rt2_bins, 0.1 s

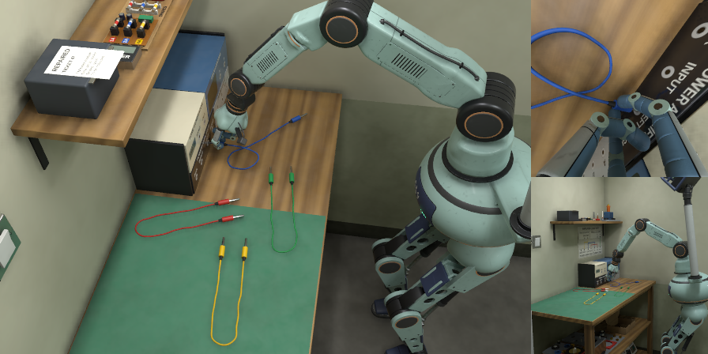R 583 -261 40, 33 -8 -94, 91 -24 34, 18, tips 0 28 102, 11 -1 142, -11 -2 142. Base. Camera 537 906 1211, -4 -66 -75, -100 9 -2

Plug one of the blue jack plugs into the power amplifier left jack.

0 130 127 128 128 128 128 250 128 128 128 128 128 128 128 128 128 128 128 128
